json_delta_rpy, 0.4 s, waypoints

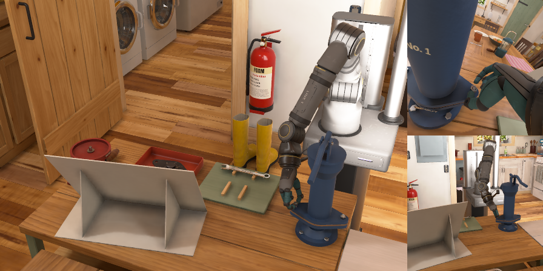R 510 -32 78, 14 41 -90, 97 -25 3, 11, tips 14 22 91, 16 55 92, 6 36 57. Base. Camera 1646 207 1035, -77 -36 -53, -41 91 -2

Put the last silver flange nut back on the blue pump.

{"arm": {"position": {"x": -4.1, "y": -1.8, "z": -1.2}, "rotation": {"roll": -2.0, "pitch": -3.2, "yaw": 60.8}, "grip": 0.12, "thumb": {"thumb_x": 0.0, "thumb_y": 1.3, "thumb_z": -0.1}, "index": {"index_x": -1.0, "index_y": -2.2, "index_z": 0.0}, "middle": {"middle_x": 0.0, "middle_y": 0.0, "middle_z": 5.0}}, "base": {"forward": 0.0, "left": 0.1, "turn_left": 0.0}}
